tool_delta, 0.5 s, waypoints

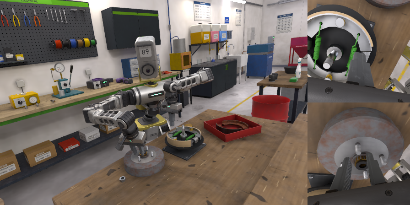R -119 471 782, 11 94 32, -94 0 34, 28. L 61 418 959, -4 100 -4, -75 0 66, 0. Base. Camera 567, -3 28 96, 99 10 0

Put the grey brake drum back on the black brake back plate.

R500500500 L615540544505525469534 B500500500
